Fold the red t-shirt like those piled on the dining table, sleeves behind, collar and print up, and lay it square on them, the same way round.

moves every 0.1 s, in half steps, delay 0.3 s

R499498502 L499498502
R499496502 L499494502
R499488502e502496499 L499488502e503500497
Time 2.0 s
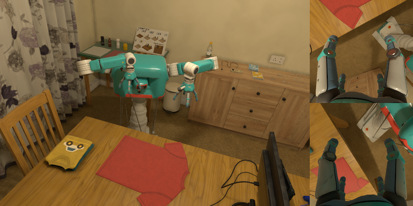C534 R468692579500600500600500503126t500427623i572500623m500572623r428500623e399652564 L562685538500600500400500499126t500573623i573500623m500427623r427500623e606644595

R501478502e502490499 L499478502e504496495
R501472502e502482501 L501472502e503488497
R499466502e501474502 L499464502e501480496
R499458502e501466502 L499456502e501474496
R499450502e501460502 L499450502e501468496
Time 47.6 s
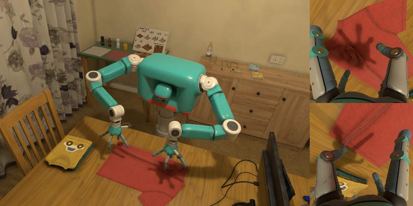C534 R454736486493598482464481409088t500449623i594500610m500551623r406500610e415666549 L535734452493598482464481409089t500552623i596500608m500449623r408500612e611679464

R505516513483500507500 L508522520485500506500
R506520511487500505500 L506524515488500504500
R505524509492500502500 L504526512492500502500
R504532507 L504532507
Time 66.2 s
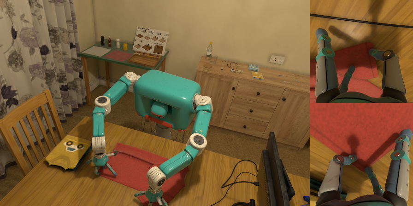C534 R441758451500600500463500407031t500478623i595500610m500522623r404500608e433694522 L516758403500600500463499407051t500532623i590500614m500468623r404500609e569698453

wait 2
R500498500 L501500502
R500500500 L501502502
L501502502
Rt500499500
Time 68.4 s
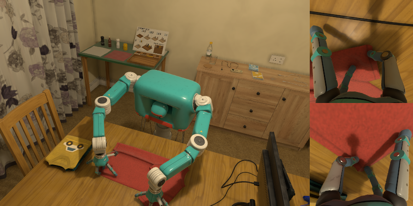C534 R441758451500600500463500407021t500484623i594500610m500519623r404500608e433695522 L517760404500600500463499407042t500527623i596500609m500471623r404500609e570700453

R502500504t500505500m500495500 Lt500495500m500505500
R502498504t500505500m500495500 L503502505t500495500m500504500
R500498504t500505500m500495500 L503502505502500499500t500495500m500504500
R500500504t500505500m500494500 L503500505t500495500m500504500
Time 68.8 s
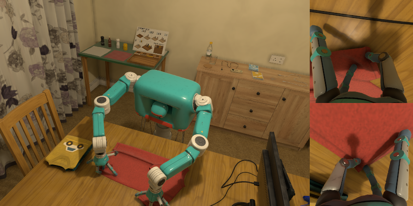C534 R441758452500600500463500407011t500490623i594500611m500514623r404500608e432695523 L517760404500600500463499407032t500521623i596500609m500476623r404500609e571700453

R502500504t500505500m500494500 L503500505t500496500m500504500
R503500505t500506499m500493499 Lt500496500m500504500
Rt500506497m500490495 L503500505t500496500m500504500
Rt500517489i500500499m500475484r503500503 L503500505t500496500m500504500
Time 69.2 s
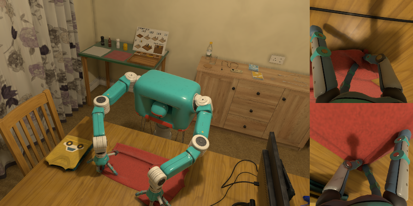C534 R442758452500600500463500407003t500494624i594500611m500511624r404500608e431695523 L517760405500600500463500407021t500515623i596500609m500480623r404500609e572700453

Rt500526480i498500502m500464470r505500504 L503500505t500496500m500504500
Rt500528477i495500504m500461465r505500504 Lt500496500m500504500
Ri495500504r505500504 L503500505t500496500m500504500
Ri495500504r505500504 L503500505t500496500m500504500
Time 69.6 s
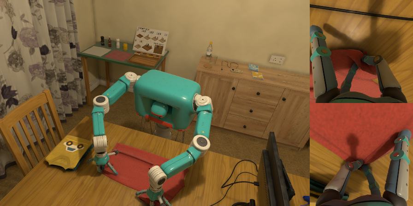C534 R442758453500600499463499407000t500496624i594500611m500509625r404500609e430695524 L518760406500600500463500407012t500510623i596500609m500484623r404500609e573700452

Ri496500503r505500504 L505500504t500496500m500504500
Ri497500502r506500504 L503500505t500496500m500504500
Rr506500504 Lt500495500m500505500
Rr506500504 Lt500500499m500506500
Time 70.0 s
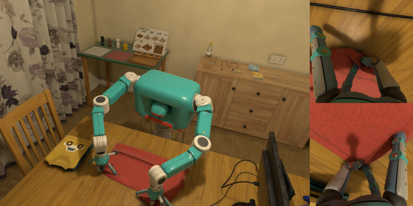C534 R442758453500600499463499407000t500497624i588500615m500509625r410500613e430695524 L518760407500600500463500407003t500505623i596500609m500488623r404500609e574701452

Ri499500501r506500503 Lt500500499m500505499
Ri498500501r504500502 Lt500487492i499500501m500517490r501500501
Lt500476485i497500503m500528478r504500503
R501498502i499500500r503500501 L503498501497500499500t500470477i494500505m500536467r505500504
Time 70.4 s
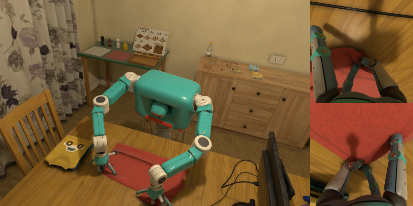C534 R442758453500600499463499407000t500497624i585500617m500509625r416500618e430695524 L518760407500600500463500407002t500504625i596500609m500489625r404500609e575700452

R501492502496500502500i498500501 L504486503496500500500i493500505r505500504
R502486504493500504500i497500502r503500501e481484510 L505472504493500504500i494500504r505500504
R501482506490500503500i496500502r502500501 L505466509491500505500i495500504r505500504
R501482506492500502500 L505468513491500505500i494500504r506500504
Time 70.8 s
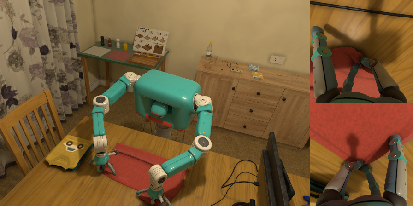C534 R442758453500600500463500407000t500497624i583500619m500509625r421500620e430694524 L518760407500600500463500407000t500504624i594500611m500490624r407500611e575701452

R503486505492500502500i499500501 L505472513492500502500r506500504
R504486507491500505500i498500501 L506474515492500502500r506500504
R503486510491500505500i499500500 L508474520492500502500i496500503r506500503
R506486511492500502500i502500499 L510474524493500504500i495500502r506500503
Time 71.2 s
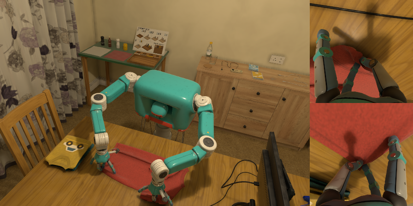C534 R442755454498600494463494407000t500497624i579500620m500509625r424500622e425692526 L519754409497600494463493407000t500504624i587500616m500490624r413500615e582699450

R506488511492500502500i500500499 L510476524493500504500i497500502r506500503
R505490513491498505500i499500500 L511478526491500505500i499500500r505500502
R503490514491500505500i500500499 L510478528491500505500i498500501
R506490515492500502500i498500501 L511480530492500502500i499500500r502500501
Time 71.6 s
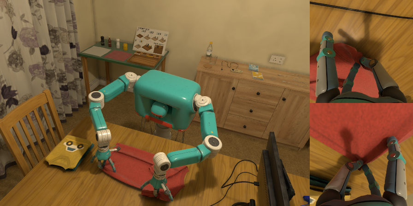C534 R443753455495599488463487408000t500497624i579500621m500509625r424500622e421690529 L520749412495599488463487408000t500504624i582500619m500490624r420500619e588697450

R506490515492500502500i497500501 L512482532492500502500i498500501
R506490515492500502500 L512484532493500504500i498500501
R507492517493500504500 L513484534493500504500i498500501
R507494517491500505500 L514488535492500502500
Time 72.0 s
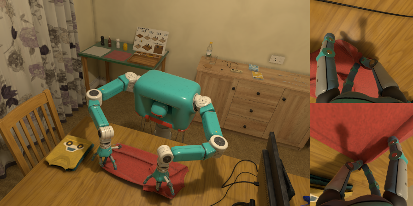C534 R444751457493598481464480409000t500497624i579500620m500509625r424500622e417689532 L522745418493598481464480409000t500504624i579500621m500490624r425500621e595696450

R507494517490500503500 L514490535492500502500
R507494517492500502500 L516492535491500505500i499500500
R505496518492500502500 L514494535491500505500
R507496517491500505500 L514496535492500502500i499500500
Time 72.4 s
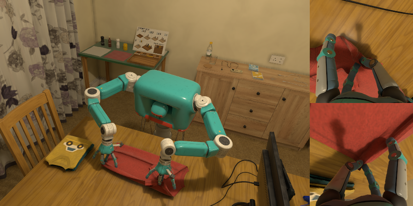C534 R445750460490596475465474410000t500497624i575500622m500509625r424500622e414688535 L525742424491597476465474410000t500504624i577500622m500490624r424500622e601695450

R506496515491500505500 L514498535492500502500
R506498515492500502500 L515500533492500502500
R506500515492500502500 L513502534493500504500
R506500515491500505500 L512504532491500505500
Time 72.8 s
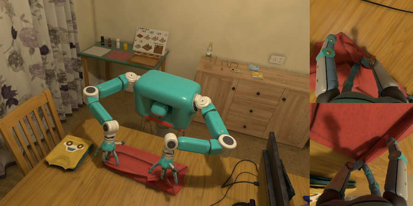C534 R446750464488594469465467412000t500497624i575500622m500510625r424500622e411687538 L528741431488594469465467412000t500504624i576500622m500490624r424500622e606696451

R506500515491500505500 L512508532490500503500
R506502515492500502500 L513510529492500502500
R505504513492500502500 L510510528492500502500
R504504512491500505500 L511512526491500505500
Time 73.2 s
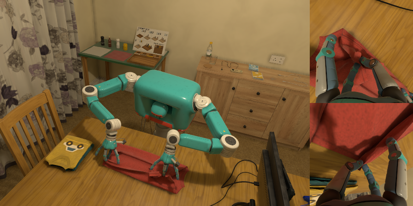C534 R447750466486592463466461415000t500497624i575500622m500510625r424500622e409687540 L530742438485592463467461414000t500504624i575500622m500490624r424500622e610697452

R504504512491500505500 L510516524491500505500
R504504512491500505500e497500504 L508516520492500502500
R505504509490500503500 L507518517492500502500m500536468
R504506507492500502500t500527478 L506518515490500503500
